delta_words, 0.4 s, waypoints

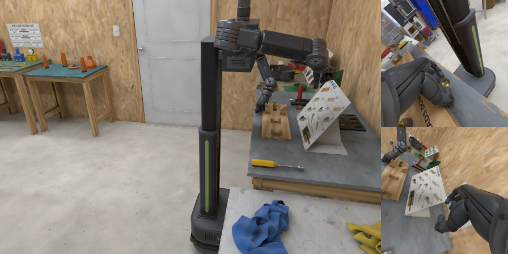R 494 343 1051, 14 98 15, 67 -21 71, 19, tips 14 18 91, 14 61 92, 5 36 62, -8 34 55, -18 33 50. L 421 715 1681, -11 99 8, 54 0 84, 16, tips 14 -19 90, 14 -60 92, 5 -36 63, -9 -34 56, -18 -33 51. Base. Camera 1595, -1 43 90, 100 3 0

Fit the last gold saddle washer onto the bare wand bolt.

R right 0 open 1t500499500i500501500m500500499r500500500l500500500 L down 3 near 1 tipaway 0 open 1t499500500i500499500m500500499r500500500l500500500 B500500500
